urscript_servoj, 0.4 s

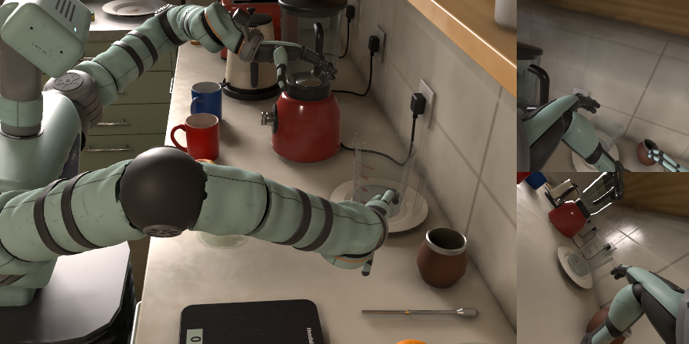R joints 131 55 -138 87 -118 -26 -116, 652 -112 95, 33 30 -90, 44 79 43, 81, tips 13 -31 89, 18 110 90, 4 110 91. L joints 103 76 -56 122 80 -79 158, 559 111 287, 47 -73 -50, -84 -54 0, 81, tips 12 19 99, 18 -97 99, 3 -97 101. Torso joints 179. Camera 398 -844 684, 6 85 -52, 100 -7 0
servoj([2.2896, 0.9576, -2.4139, 1.5200, -2.0606, -0.4564, -2.0299]) # right
rq_move(0) # right
set_thumb([0.013, -0.031, 0.089]) # right
set_index([0.018, 0.110, 0.090]) # right
set_middle([0.004, 0.110, 0.091]) # right
servoj([1.7896, 1.3216, -0.9814, 2.1324, 1.4009, -1.3853, 2.7561]) # left
rq_move(0) # left
set_thumb([0.012, 0.019, 0.099]) # left
set_index([0.018, -0.097, 0.099]) # left
set_middle([0.003, -0.097, 0.101]) # left
set_torso([0.179])

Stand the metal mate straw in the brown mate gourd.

servoj([2.3537, 0.9188, -2.5240, 1.4265, -2.3777, -0.6070, -1.8405]) # right
set_thumb([0.013, -0.032, 0.088]) # right
set_index([0.017, 0.110, 0.090]) # right
servoj([1.7903, 1.3216, -0.9811, 2.1322, 1.4019, -1.3857, 2.7559]) # left
